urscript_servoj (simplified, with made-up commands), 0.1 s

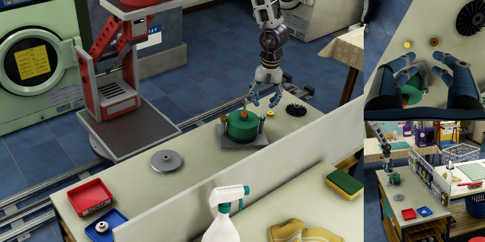R joints -16 66 90 0 24 -25, 748 168 84, 0 0 -100, 75 66 0, 34, tips 18 -25 146, 18 25 147, -18 24 146, -18 -24 146. Torso joints 565. Base. Camera 1536 -772 911, -64 46 -61, 58 81 0
servoj([-0.2860, 1.1468, 1.5732, -0.0010, 0.4186, -0.4392])
rq_move(187)
set_thumb([0.018, -0.025, 0.146])
set_index([0.018, 0.025, 0.147])
set_middle([-0.018, 0.024, 0.146])
set_ring([-0.018, -0.024, 0.146])
set_torso([0.565])
set_base([0.000, 0.000, 0.0000])

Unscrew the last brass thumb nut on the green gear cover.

servoj([-0.2337, 1.0764, 1.6835, 0.0147, 0.3820, -0.0532])
set_index([0.018, 0.026, 0.146])
set_ring([-0.018, -0.023, 0.146])
